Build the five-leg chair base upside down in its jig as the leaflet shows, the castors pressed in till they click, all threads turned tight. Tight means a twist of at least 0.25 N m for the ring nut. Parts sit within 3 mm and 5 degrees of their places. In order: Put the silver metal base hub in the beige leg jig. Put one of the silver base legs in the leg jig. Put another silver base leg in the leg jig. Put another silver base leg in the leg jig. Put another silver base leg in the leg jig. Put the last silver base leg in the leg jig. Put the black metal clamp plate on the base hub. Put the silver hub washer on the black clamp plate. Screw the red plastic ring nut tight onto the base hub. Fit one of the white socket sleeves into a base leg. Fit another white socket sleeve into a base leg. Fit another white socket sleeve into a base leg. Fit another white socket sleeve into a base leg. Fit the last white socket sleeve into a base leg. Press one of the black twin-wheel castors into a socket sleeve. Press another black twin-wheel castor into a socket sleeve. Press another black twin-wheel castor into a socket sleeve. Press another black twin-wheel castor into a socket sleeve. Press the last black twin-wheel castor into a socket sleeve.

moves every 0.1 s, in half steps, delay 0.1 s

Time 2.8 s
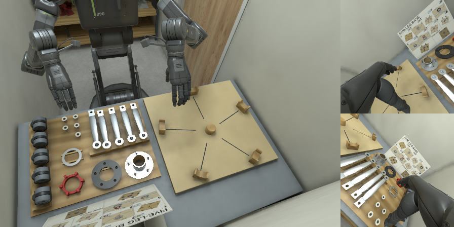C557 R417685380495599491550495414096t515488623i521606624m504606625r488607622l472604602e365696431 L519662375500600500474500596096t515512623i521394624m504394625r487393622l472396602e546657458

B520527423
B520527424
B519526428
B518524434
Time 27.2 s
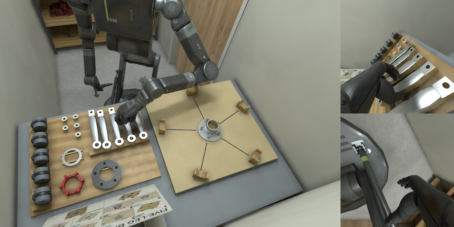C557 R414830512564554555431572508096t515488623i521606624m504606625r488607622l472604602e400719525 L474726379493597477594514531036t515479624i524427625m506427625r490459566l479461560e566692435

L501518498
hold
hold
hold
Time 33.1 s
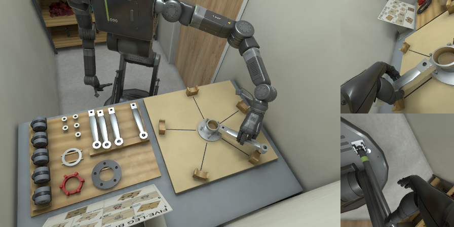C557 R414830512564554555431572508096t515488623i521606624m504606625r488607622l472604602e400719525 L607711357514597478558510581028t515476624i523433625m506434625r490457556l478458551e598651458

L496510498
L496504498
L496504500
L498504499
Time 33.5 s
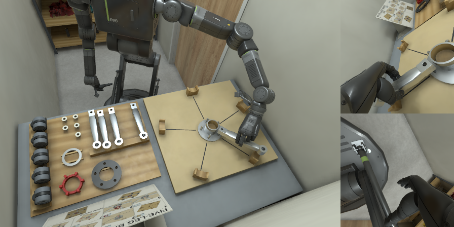C557 R414830512564554555431572508096t515488623i521606624m504606625r488607622l472604602e400719525 L607715357514597478558510581028t515476624i523433625m506434625r490457556l478458551e597653458

L498504499
L496504498
L496506498
L498504499
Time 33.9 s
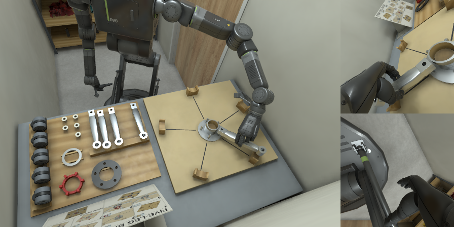C557 R414830512564554555431572508096t515488623i521606624m504606625r488607622l472604602e400719525 L607716357514597478558510581028t515476624i523433625m506434625r490457556l478458551e597654458

L498500499
hold
hold
L498500499
L500506500502498501500
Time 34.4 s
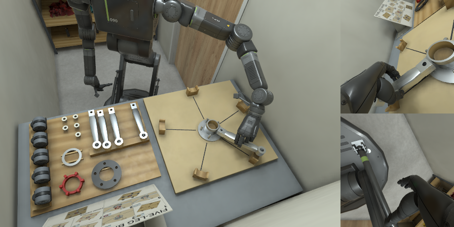C557 R414830512564554555431572508096t515488623i521606624m504606625r488607622l472604602e400719525 L607717357514597478558510581028t515476624i523433625m506434625r490457556l478458551e597655458

L500512500
L498516499501500503500
L498518499501500503500
L498516499501500503500
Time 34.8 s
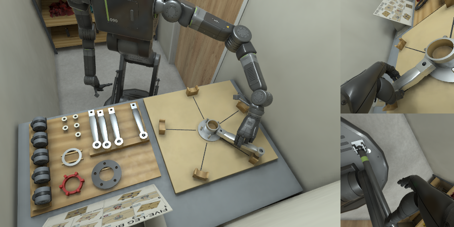C557 R414830512564554555431572508096t515488623i521606624m504606625r488607622l472604602e400719525 L607720357513597479557510582028t515476624i523433625m506434625r490457556l478458551e596657457

L498512499502500501500
L498510499502500501500
hold
hold
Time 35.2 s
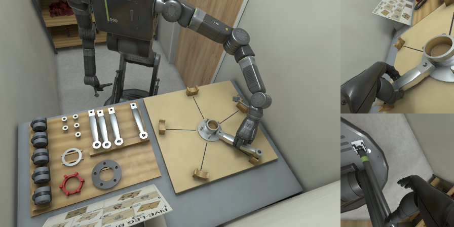C557 R414830512564554555431572508096t515488623i521606624m504606625r488607622l472604602e400719525 L607724357511597480557510582028t514476624i523433625m506434625r490457556l478458551e595660456

hold
L498496499
L498498499t501481495i500508498m499508497
Lt500493499i500503500m500503500
Lt500501500i500499500m500499500
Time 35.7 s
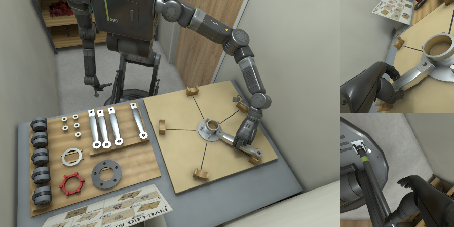C557 R414830512564554555431572508096t515488623i521606624m504606625r488607622l472604602e400719525 L607724357511597480557510582028t514476624i524433625m506433625r490457556l478458551e595660456

Lt500501500i499499500
Lt500502500i499499500m500499500
Lt500502500i500498500m500498500
Lt500503500i500497500m500497500
hold
Lt500501500m500497500r500502502l500501502
Li500499500r500501504l500501503
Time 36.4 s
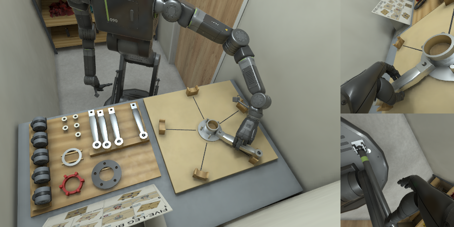C557 R414830512564554555431572508096t515488623i521606624m504606625r488607622l472604602e400719525 L607724358511597480557510582037t514481624i523428626m506429626r490457556l478458551e595660456

L496494498t501499500r500501503
L496478498r500501506l501503504
L496458498l501502503
L483438499r500500504l501501503
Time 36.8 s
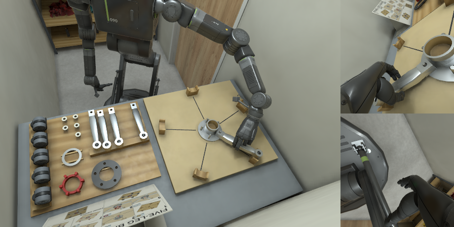C557 R414830512564554555431572508096t515488623i521606624m504606625r488607622l472604602e400719525 L607723357511597480557510582038t515480624i523427626m506427626r490459561l478460555e596659456

L461428498r500500502
L426442500500502500500r500500502l500500502
L394466502
L377482501499504502500
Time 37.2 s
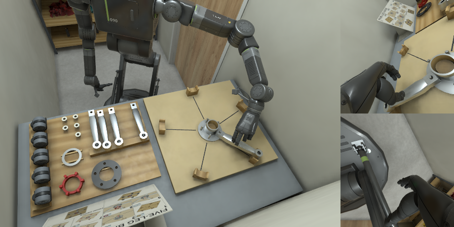C557 R414830512564554555431572508096t515488623i521606624m504606625r488607622l472604602e400719525 L599710358511597480557510581038t515480624i523427626m506427626r490460565l479461558e598649459

L373490501
L377492501499504502500
L377494501
L376496500501502503500e491538481
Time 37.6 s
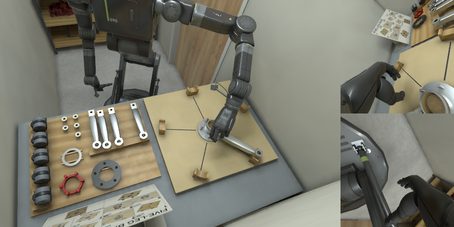C557 R414830512564554555431572508096t515488623i521606624m504606625r488607622l472604602e400719524 L573707358510597479559511580038t515480624i523427626m506427626r490460566l479462559e598647460

L376498500499504502500e486544472
L377500501499504502500
L377506501
L377506501499502502500
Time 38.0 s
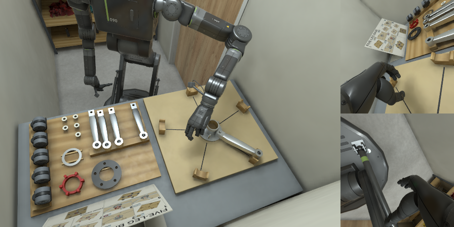C557 R414830512564554555431572508096t515488623i521606624m504606625r488607622l472604602e400719524 L543707359508597479561512578038t515480624i523427626m506427626r490460566l479462559e594661452

L377508501499504502500
L377510501
L380512500500504500500
L388516501
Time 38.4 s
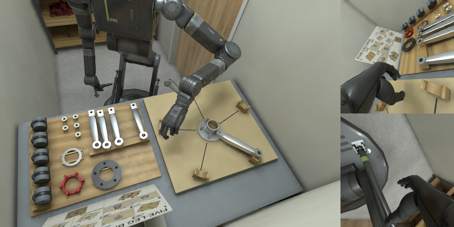C557 R414830512564554555431572508096t515488623i521606624m504606625r488607622l472604602e400719525 L521709359507597478562513577038t515480624i523427626m506427626r490460566l479462559e586672444

L403516502499502502500
L428514501
L452510501
L476506500498502499500
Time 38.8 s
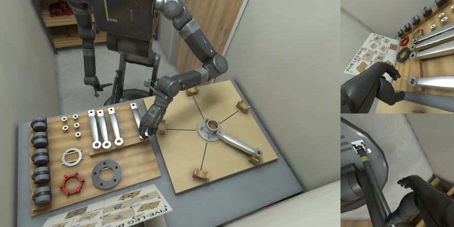C557 R414830512564554555431572508096t515488623i521606624m504606625r488607622l472604602e400718525 L499712359506597478564513576038t515480624i523427626m506427626r490460566l479462559e572684434

hold
L498500499
hold
hold
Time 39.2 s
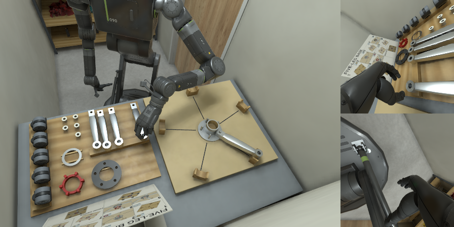C557 R414830512564554555431572508096t515488623i521606624m504606625r488607622l472604602e400718525 L497713359506597477564514575038t515480624i523427626m506427626r490460566l479462559e572684434

hold
L501500498
L501502498
hold
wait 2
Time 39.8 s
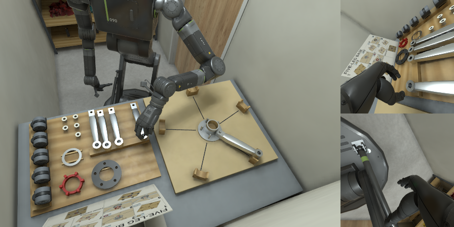C557 R414830512564554555431572508096t515488623i521606624m504606625r488607622l472604602e400719525 L498713359506597477564514575038t515480624i523427626m506427626r490460566l479462559e572684434

R499494497e504496500 L498494499
R499482497e517484501 L498480499e494494504
R501470498e528472501 L499468497e488488508
R500468500e531468498 L499468497e488484508
R500476500e529476498 L499478497e491490507
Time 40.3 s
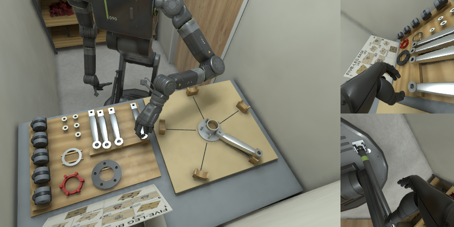C557 R414827512564554555431572508096t515488623i521606624m504606625r488607622l472604602e403715525 L498709359506597477564514575038t515480624i523427626m506427626r490460566l479462559e571683435

Re522490499 Le491502505
R498498499 L498502499
hold
hold
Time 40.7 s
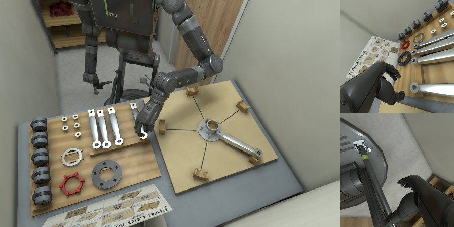C557 R415824512564554555432572508096t515488623i521606624m504606625r488607622l472604602e407713524 L498707359506597477564514575038t515480624i523427626m506427626r490460566l479462559e569682436

hold
B499501498
B496504489
B492510476
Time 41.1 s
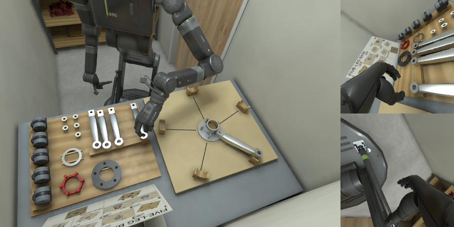C557 R415824512564554555432572509096t515488623i521606624m504606625r488607622l472604602e407713525 L497707359506597477565514575038t515480624i523427626m506427626r490460566l479462559e569682436

B487516461
B483521449
B479525438
B477528430
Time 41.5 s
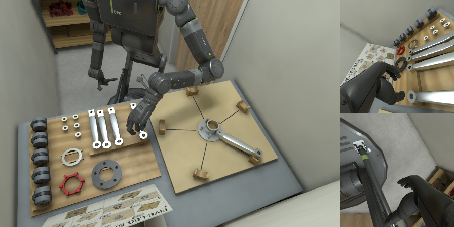C557 R428824525571554545434572519096t515488623i521606624m504606625r488607622l472604602e423713539 L487707361503597476575514565038t515480624i523427626m506427626r490460566l479462559e569682426

B476530426
B476531425
B476530427
B478528432
